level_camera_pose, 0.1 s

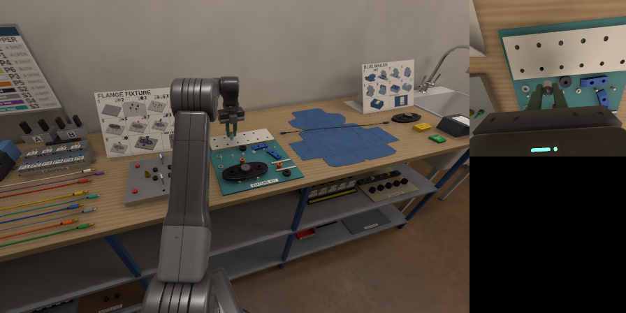R -16 525 807, 1 100 0, 96 -1 28, 21. Camera 627, 0 63 77, 100 0 0
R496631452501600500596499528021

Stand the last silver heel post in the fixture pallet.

R486629440501600500596500528010
